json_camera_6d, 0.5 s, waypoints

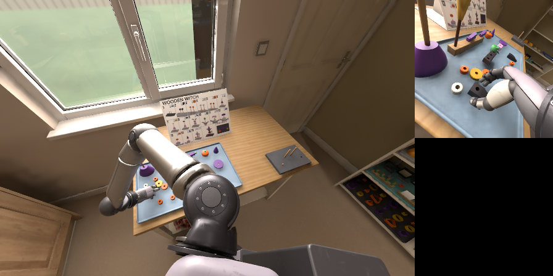R -286 264 686, -15 35 92, 92 -29 26, 38, tips 13 14 104, 20 65 105, 5 65 105, -9 34 56. Base. Head -80 49. Camera 719, 0 -66 -75
{"arm": {"position": [-0.286, 0.264, 0.686], "rotation": [-0.362, -0.888, 0.284, 0.921, -0.293, 0.258], "gripper": 0.038, "thumb": [0.013, 0.014, 0.104], "index": [0.020, 0.065, 0.105], "middle": [0.005, 0.065, 0.105], "ring": [-0.009, 0.034, 0.056]}, "base": [0.000, 0.000, 0.000], "head": [-1.400, 0.849]}

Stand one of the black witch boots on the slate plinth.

{"arm": {"position": [-0.285, 0.267, 0.688], "rotation": [-0.362, -0.888, 0.283, 0.920, -0.293, 0.260], "gripper": 0.029, "thumb": [0.013, 0.019, 0.104], "index": [0.020, 0.060, 0.105], "middle": [0.005, 0.060, 0.105], "ring": [-0.009, 0.034, 0.056]}, "base": [0.000, 0.000, 0.000], "head": [-1.399, 0.849]}
